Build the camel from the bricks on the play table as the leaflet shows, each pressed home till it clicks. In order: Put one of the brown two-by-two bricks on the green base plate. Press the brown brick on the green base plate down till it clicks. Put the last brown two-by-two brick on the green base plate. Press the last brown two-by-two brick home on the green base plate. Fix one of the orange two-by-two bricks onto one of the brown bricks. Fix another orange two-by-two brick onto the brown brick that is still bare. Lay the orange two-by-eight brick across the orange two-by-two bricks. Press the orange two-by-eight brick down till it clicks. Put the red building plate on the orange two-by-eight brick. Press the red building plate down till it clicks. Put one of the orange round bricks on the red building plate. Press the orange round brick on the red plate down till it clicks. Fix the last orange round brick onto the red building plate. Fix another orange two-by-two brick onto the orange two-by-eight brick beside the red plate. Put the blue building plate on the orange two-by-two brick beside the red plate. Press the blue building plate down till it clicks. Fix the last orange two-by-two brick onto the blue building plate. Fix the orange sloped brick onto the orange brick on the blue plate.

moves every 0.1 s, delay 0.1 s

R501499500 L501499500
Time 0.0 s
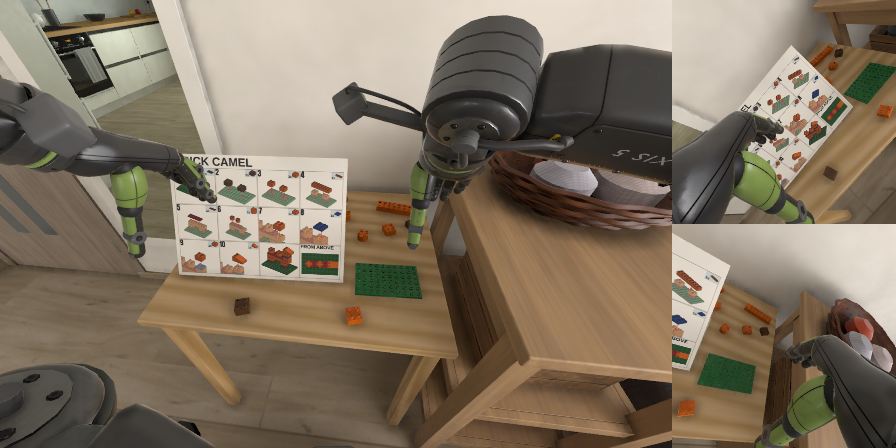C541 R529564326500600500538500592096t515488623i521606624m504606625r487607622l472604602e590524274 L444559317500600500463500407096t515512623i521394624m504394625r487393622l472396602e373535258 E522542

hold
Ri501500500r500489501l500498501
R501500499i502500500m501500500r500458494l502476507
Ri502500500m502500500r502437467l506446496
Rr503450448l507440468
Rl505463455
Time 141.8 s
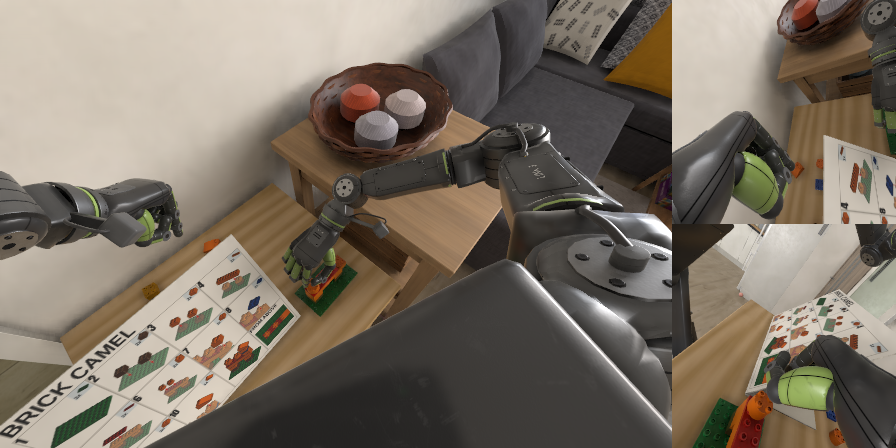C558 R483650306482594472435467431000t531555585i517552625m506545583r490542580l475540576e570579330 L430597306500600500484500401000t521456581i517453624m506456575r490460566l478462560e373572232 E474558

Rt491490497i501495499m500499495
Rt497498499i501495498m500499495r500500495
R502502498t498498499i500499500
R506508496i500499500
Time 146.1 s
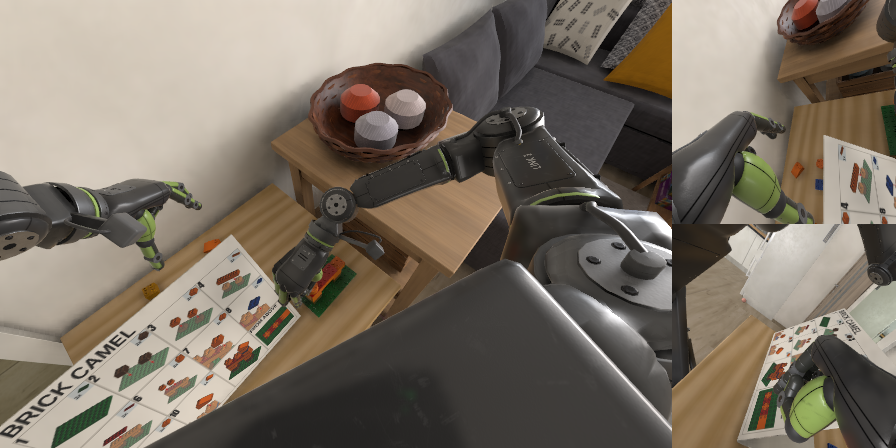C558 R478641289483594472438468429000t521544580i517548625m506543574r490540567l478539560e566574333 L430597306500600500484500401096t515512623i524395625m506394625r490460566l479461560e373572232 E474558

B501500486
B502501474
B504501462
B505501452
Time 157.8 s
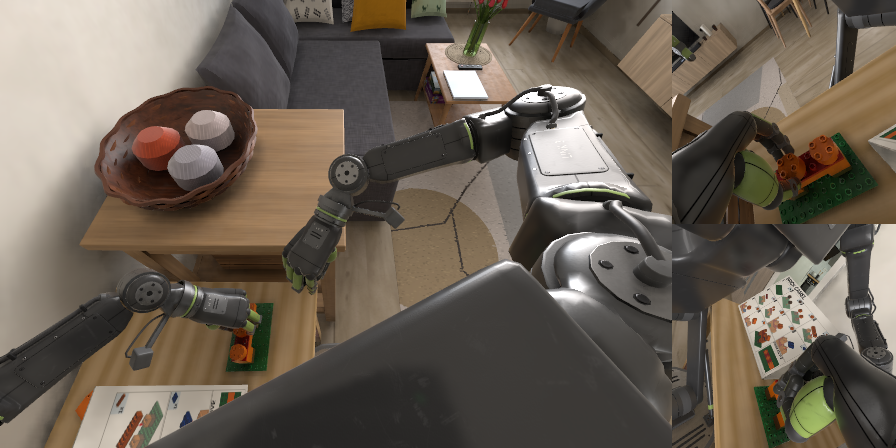C558 R486626292486594470447467422000t521544580i517548625m506543574r490540567l478539560e573566333 L444658280501600495400501497025t515475624i524435625m506436625r490457556l478458551e380593224 E474558

Lt502481495i499510498m500508497
Lt502479493i499511497m500509496
Lt502476492i498512496m499510495
L500501499m499510496
L500503499t502477493
L500505499
L500507499
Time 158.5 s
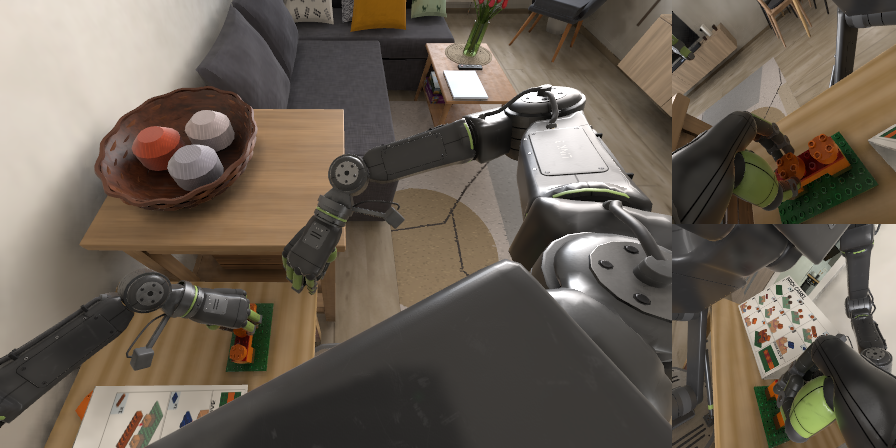C558 R486626292486594470447467422000t521544580i517548625m506543574r490540567l478539560e573566333 L444659280501600495400501497024t515474624i524435625m506436625r490457556l478458551e380593225 E474558

L500508499
L500508499
L500510499
L500510499
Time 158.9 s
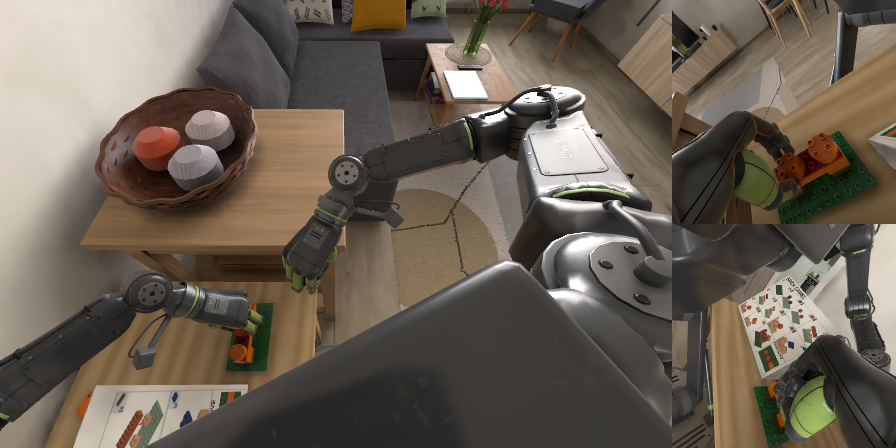C558 R486626292486594470447467422000t521544580i517548625m506543574r490540567l478539560e573566334 L444660281501600495400501497024t515475624i524435625m506437624r490457556l478458551e381594225 E474558

hold
hold
L500502498t501488497i499506498m500504498
L500499498t500501500i500501500m500501500
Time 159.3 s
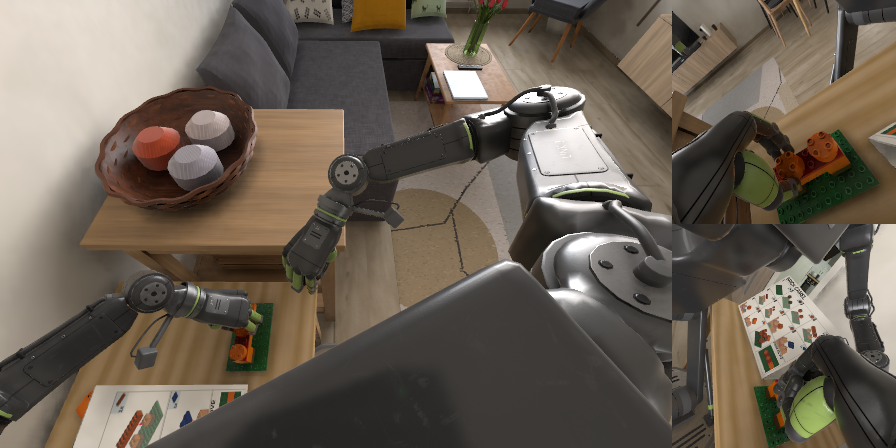C558 R486626292486594470447467422000t521544580i517548625m506543574r490540567l478539560e573566334 L444661281501600495400501497024t515475624i524435625m505438624r490457556l478458551e381594225 E474558

L500499498t500502500i500498500m500498500
L500497498t500504500i500496500m500496500
L500489498t500509500i500489500m500487500r500501502l500501501
L500479498t500512500i500487500m500483501r500504504l501502505
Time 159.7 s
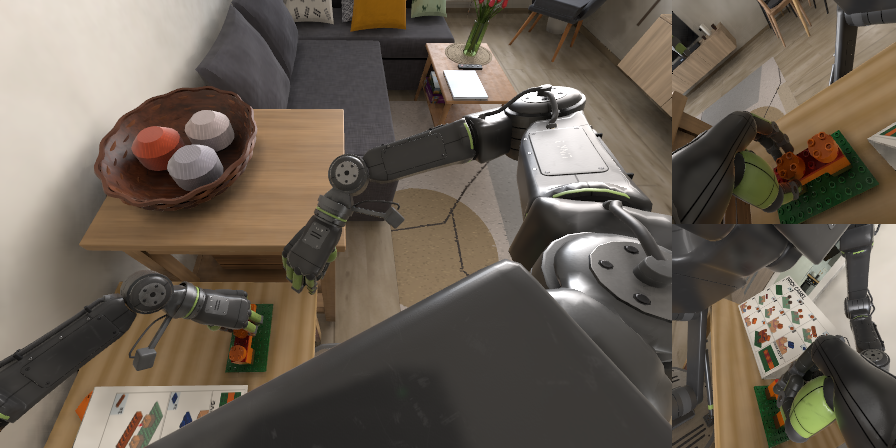C558 R486626292486594470447467422000t521544580i517548625m506543574r490540567l478539560e573566333 L444659280501600495400501497035t515480624i524429625m505432624r490457556l478458551e380593224 E474558

L498470494t500507500m501488501r500501505l500501503
L495462489500501500500r500501503l501502505
L492457482r500499504l500501504
L490454477500502500500
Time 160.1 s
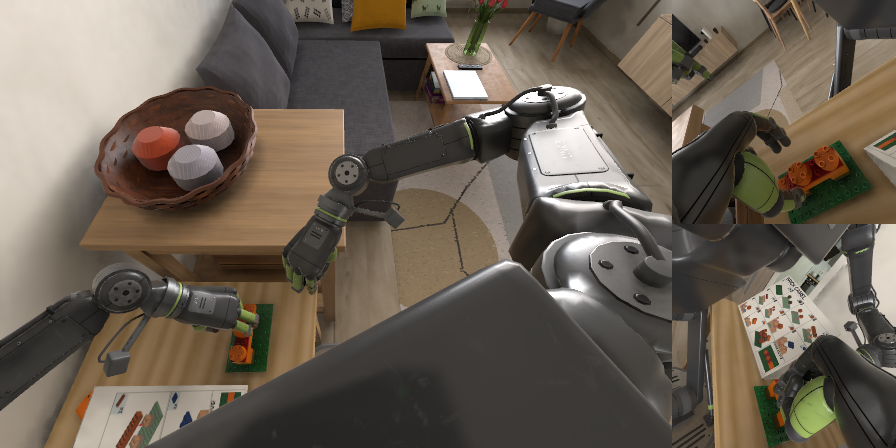C558 R486626292486594470447467422000t521544580i517548625m506543574r490540567l478539560e573566333 L442643275501600495400501498052t515487624i524420625m506420625r490459562l478461557e375585219 E474558

L489454475r500500503l500500502
L488455474499502500500
L485456472r500500502l501500501
L482459471499502500500r500500502
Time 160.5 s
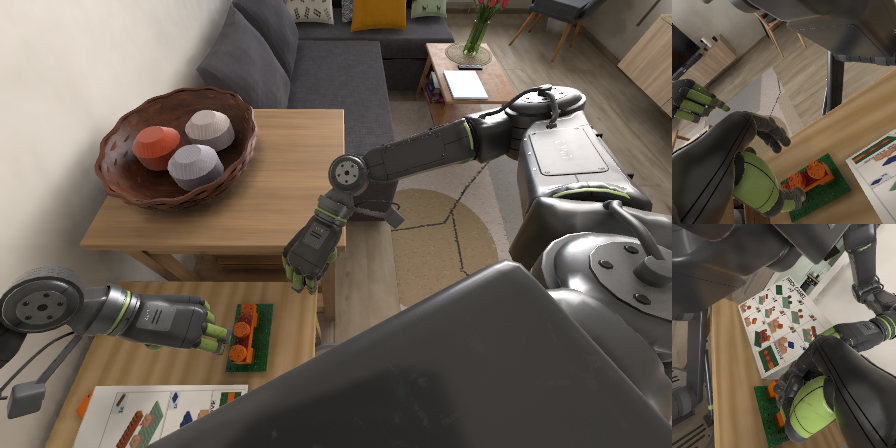C558 R486626292486594470447467422000t521544580i517548625m506543574r490540567l478539560e573566333 L436623264500600495400500501052t515487624i524419625m506420625r490459565l478461559e370573208 E474558

L478463470r500501501
L474465469500501500500
L471469468500502500500
L469473466
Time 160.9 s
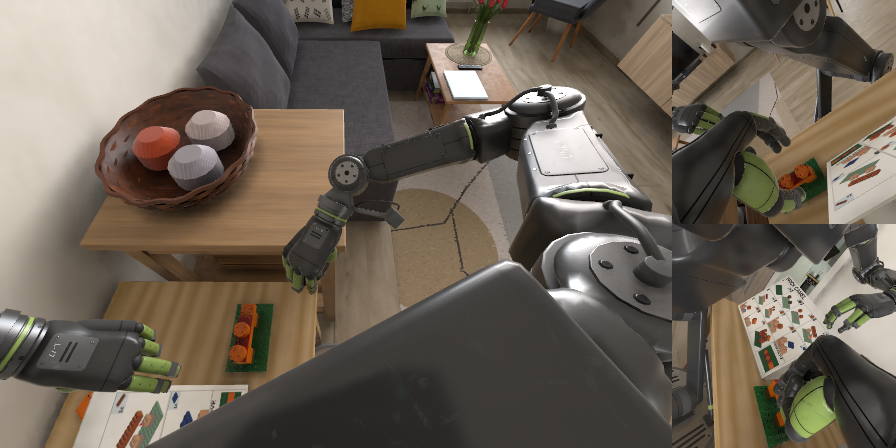C558 R486626292486594470447467422000t521544580i517548625m506543574r490540567l478539560e573566333 L425608250500600496400500503053t515487624i524419625m506420625r490460566l479461559e371557189 E474558

L466478465500501501500
L464484464500502501500
L463492462500502501500e526470460
L464501462500502502500
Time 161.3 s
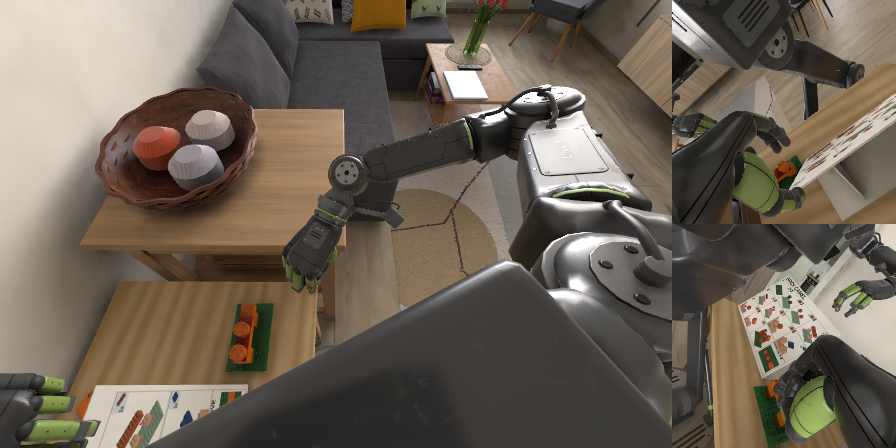C558 R486626292486594470447467422000t521544580i517548625m506543574r490540567l478539560e573566334 L409601234499600497400499506053t515487624i524419625m506420625r490460566l479461559e381541169 E474558

L465509462
L466516462500501502500
L469522464500502502500
L472528465500502502500
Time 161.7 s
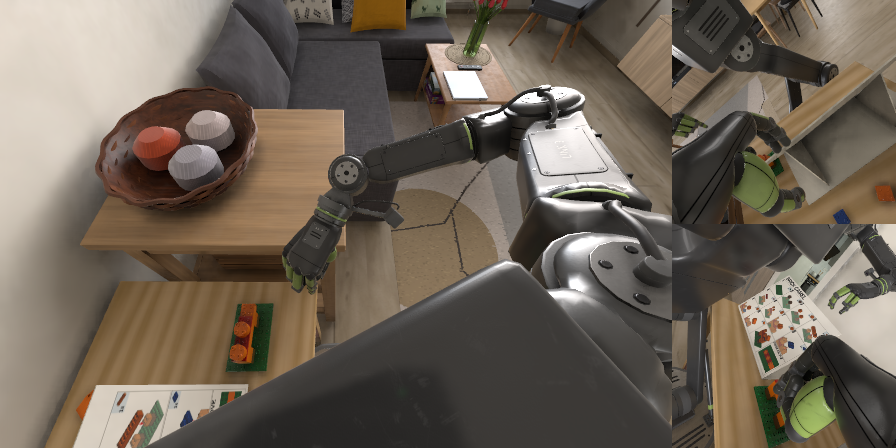C558 R486626292486594470447467422000t521544580i517548625m506543574r490540567l478539560e573566334 L394608218497600498400497508053t515487624i524419625m506420625r490460566l479461559e390533160 E474558

L477534467
L482538470500501501500
L486541472
L490543474500501500500
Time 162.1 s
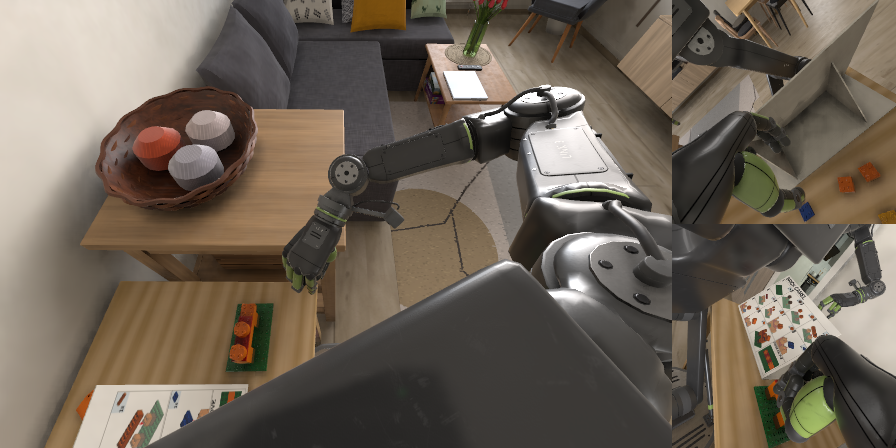C558 R486626292486594470447468422000t521544580i517548625m506543574r490540567l478539560e573566334 L386623206496600499400496509053t515487624i524419625m506420625r490460566l479461559e391532159 E474558

L493545477500501499500
L495546478500501499500
L496547479501500499500
L497546480501500499500
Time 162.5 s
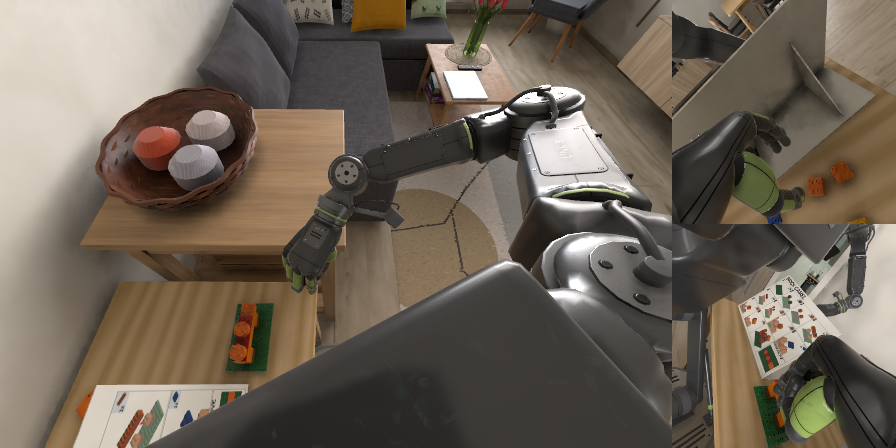C558 R486626292486594470447468422000t521544580i517548625m506543574r490540567l478539560e573566334 L382647195499600500400499510053t515487624i524419625m506420625r490460566l479461559e384539165 E474558

L498544482
L498541485500501500500
L499533490
L500523495500500500500
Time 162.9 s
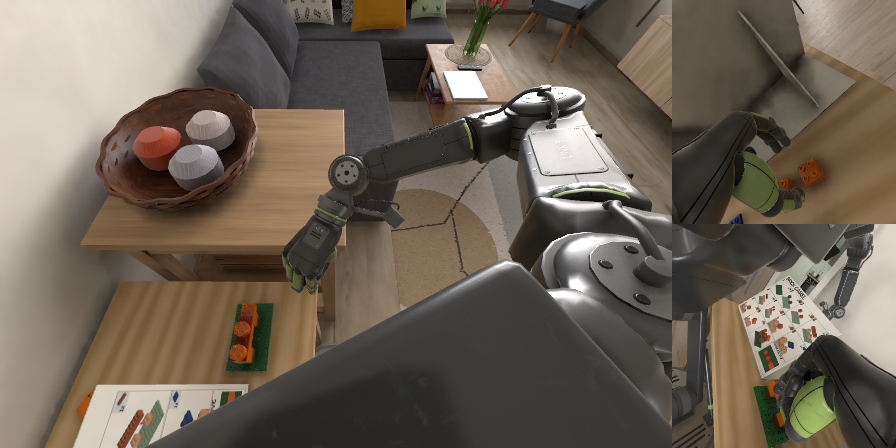C558 R486626292486594470447468422000t521544580i517548625m506543574r490540567l478539560e573566334 L381665189500600500401500510053t515487624i524419625m506420625r490460566l479461559e378549174 E474558

L501512498
hold
hold
hold
hold
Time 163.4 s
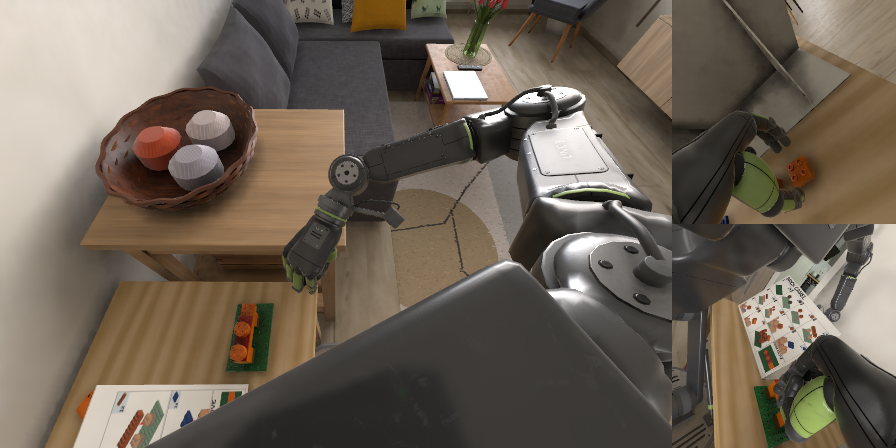C558 R486626292486594470447468422000t521544580i517548625m506543574r490540567l478539560e573566334 L381668188500600500401500510053t515487624i524419625m506420625r490460566l479461559e377552176 E474558

hold
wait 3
L503509502500499500500t500495500i500505500m500505500
L505519503
L504520502500499499500t500495500i500505500m500505500
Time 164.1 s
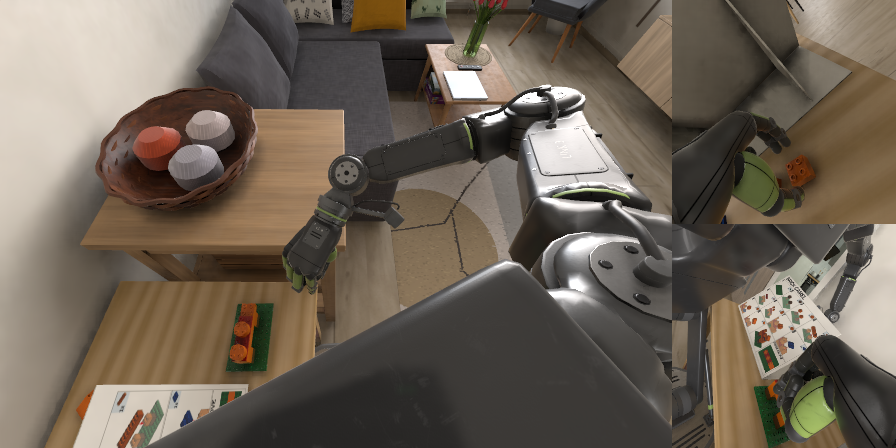C558 R486626292486594470447468422000t521544580i517548625m506543574r490540567l478539560e573566334 L382673189500600500400500509045t515484624i524423625m506424625r490460566l479461559e375555179 E474558

L502515500t500496500i500504500m500505500
L501507500t500496500i500504500m500505500
L501501500t500496500i500504500m500505500
L501499499t500496500i500504500m500505500
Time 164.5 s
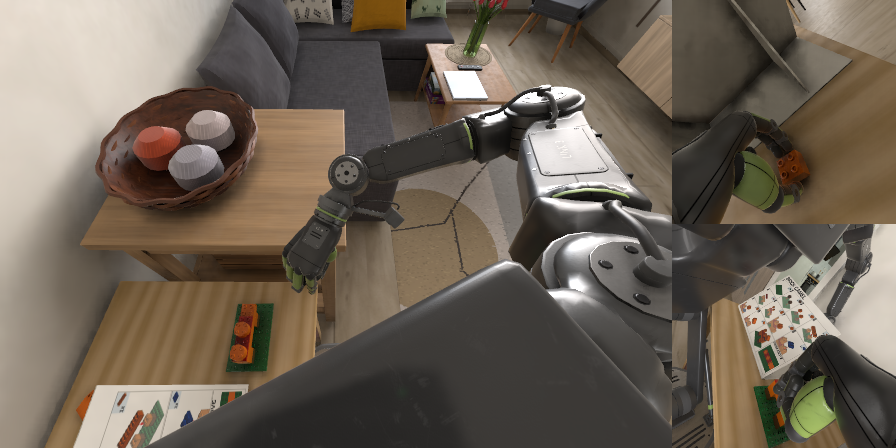C558 R486626292486594470447468422000t521544580i517548625m506543574r490540567l478539560e573566334 L382677189501600500400501508035t515479624i524428625m506430625r490460566l479461559e374559181 E474558

Lt500496500i500504500m500505500
Lt500496500i500504500m500505500
Lt500501500i500504500m500499500
Li500504501m500499500
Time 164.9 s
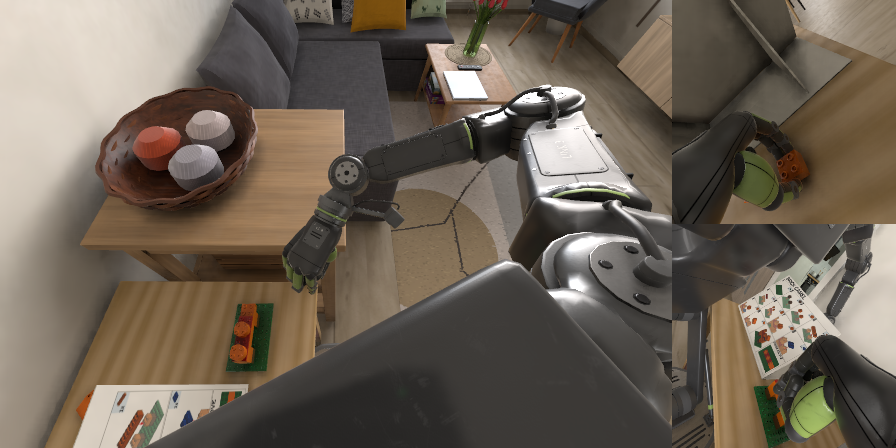C558 R486626292486594470447468422000t521544580i517548625m506543574r490540567l478539560e573566334 L382677189501600500400501509030t515477625i524432625m506433626r490460566l479461559e374559181 E474558

L501498500t500495499i499500500m500503499
L501494500t501484497i499504499m500508498r500499498l500500498
L501489500t502475494i498508497m499512496r500500497
L500483500t502475493i499511497m499512496r500500497l501500497
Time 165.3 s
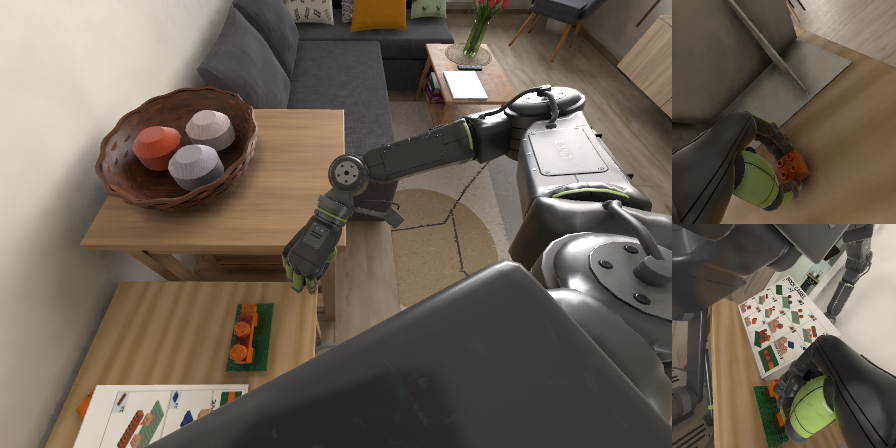C558 R486626292486594470447468422000t521544580i517548625m506543574r490540567l478539560e573566334 L382675189501600500400501509027t516475624i523433625m506434625r490459564l479461558e375557180 E474558

L501480500i499512497m499514495r500500497
L501486499r500500497l501500498
Lr500500497l500500498
Lr500500497l500500498
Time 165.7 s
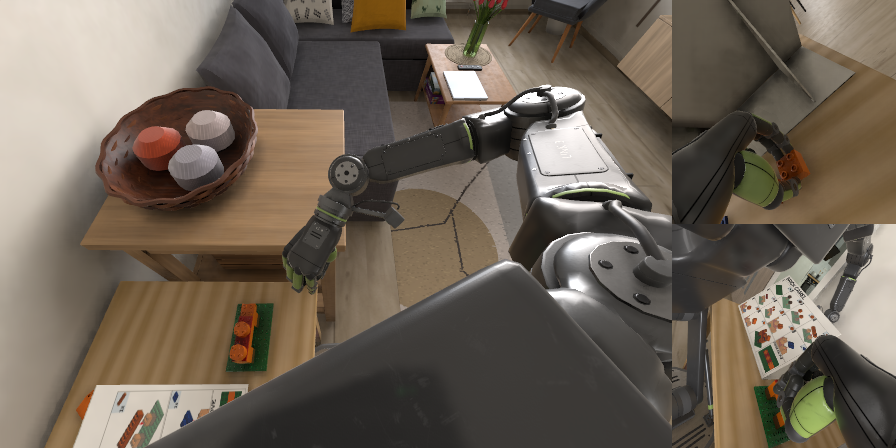C558 R486626292486594470447468422000t521544580i517548625m506543574r490540567l478539560e573566334 L382670189501600500400501509026t516475624i524434625m506434625r491460561l479461555e376553177 E474558

hold
L501497503t501475492r500499497l500499498
L499490515500500502500
L496482528499500503500
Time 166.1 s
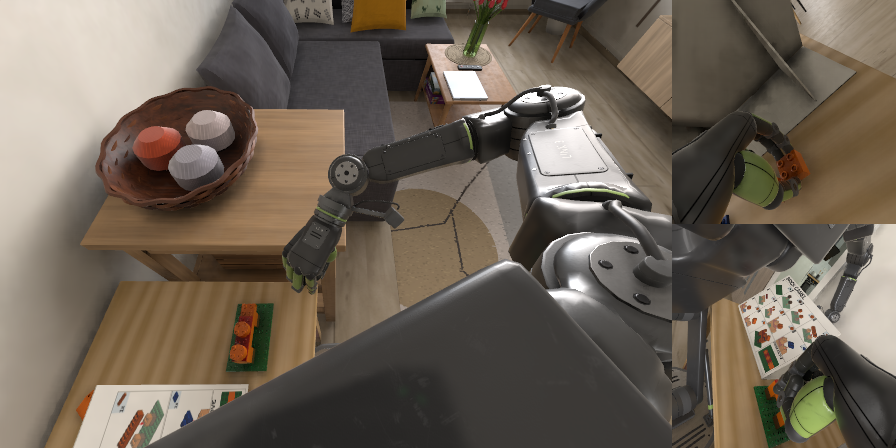C558 R486626292486594470447468422000t521544580i517548625m506543574r490540567l478539560e573566334 L382668192500600500400500509026t516475624i524434625m506434626r491459557l479460553e376552176 E474558

L496476539499500503500t501476492r499499499l500499498
L496474544499499503500
L497475546499499503500
L500477547499499503500r500498499
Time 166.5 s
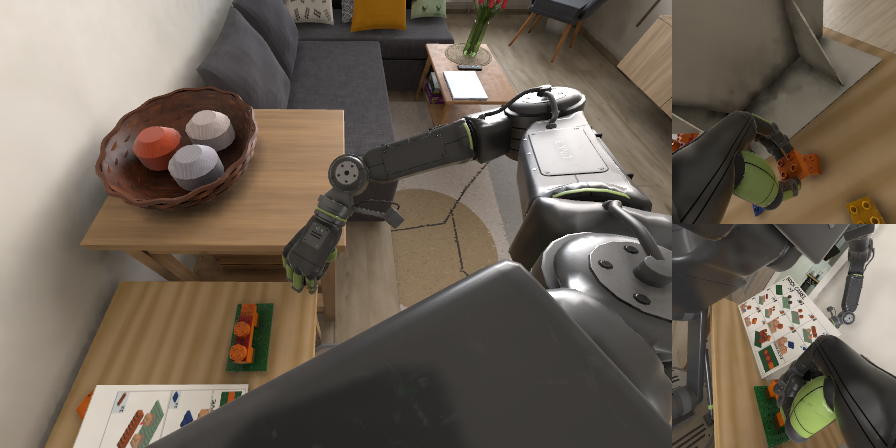C558 R486626292486594470447468422000t521544580i517548625m506543574r490540567l478539560e573566334 L379657210495600498400495508026t515475624i524434625m506434626r490458556l478459551e377550176 E474558

L503478549499499503500
L506480549
L512484550500499501500
L517488549499499501500
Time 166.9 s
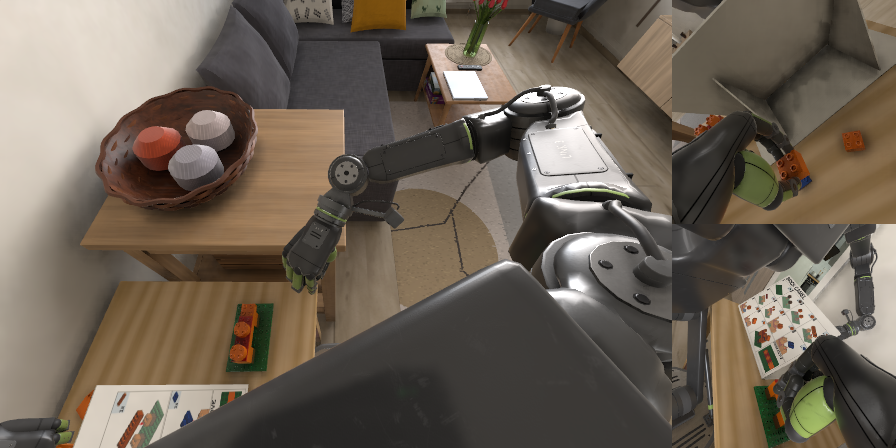C558 R486626292486594470447468422000t521544580i517548625m506543574r490540567l478539560e573566334 L381649232492600497401492507026t515475624i524434625m506434626r490457556l478459551e374555182 E474558

L523493546499499500500e490514530
L528497545500499499500
L531498544500499498500
L533498541500499498500
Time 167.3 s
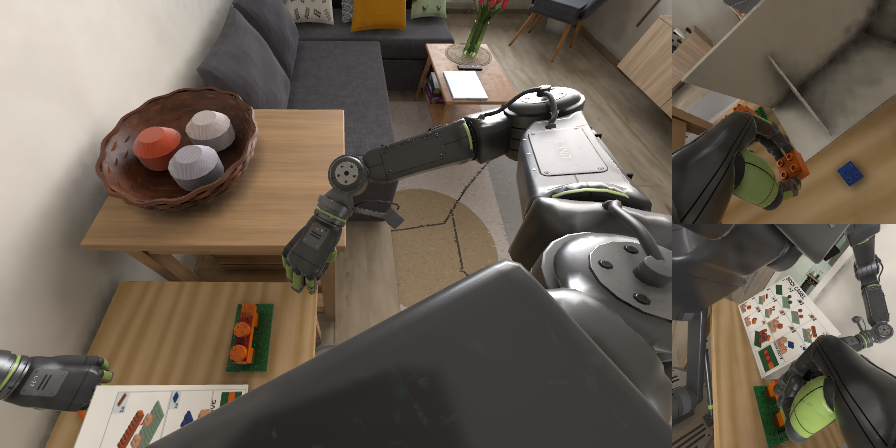C558 R486626292486594470447468422000t521544580i517548625m506543574r490540567l478539560e573566334 L391648250493600495400494506026t515475624i524434625m506434626r490457556l478459551e371560192 E474558

L534496540501499499500
L536495538501499499500e498510535
L539494536501498498500
L540494534501498498500
